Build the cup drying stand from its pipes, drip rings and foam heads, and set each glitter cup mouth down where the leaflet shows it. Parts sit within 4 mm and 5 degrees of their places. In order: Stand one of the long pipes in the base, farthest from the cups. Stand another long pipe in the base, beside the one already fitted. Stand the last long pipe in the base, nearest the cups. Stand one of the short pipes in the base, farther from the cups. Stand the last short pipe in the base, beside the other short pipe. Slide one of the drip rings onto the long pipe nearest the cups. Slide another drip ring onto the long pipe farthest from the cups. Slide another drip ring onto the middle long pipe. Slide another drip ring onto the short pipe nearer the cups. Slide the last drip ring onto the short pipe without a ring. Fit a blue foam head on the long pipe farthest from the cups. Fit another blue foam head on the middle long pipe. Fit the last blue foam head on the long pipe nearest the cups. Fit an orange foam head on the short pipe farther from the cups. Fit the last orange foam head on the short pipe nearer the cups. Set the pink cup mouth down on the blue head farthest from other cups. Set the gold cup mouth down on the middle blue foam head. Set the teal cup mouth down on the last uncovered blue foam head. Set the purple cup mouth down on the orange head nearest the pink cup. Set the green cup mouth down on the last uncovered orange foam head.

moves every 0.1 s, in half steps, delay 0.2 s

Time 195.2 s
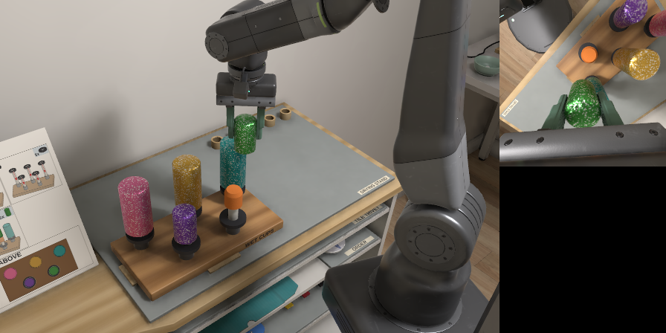C538 R502652458501600501400501503045e557539409

R485546462
R491530477
R498512490
hold
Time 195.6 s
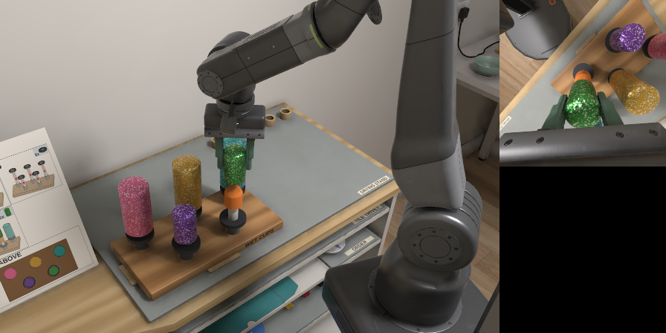C538 R498662449501600500400501503045e552540408

hold
hold
R503500500
R504500501
hold
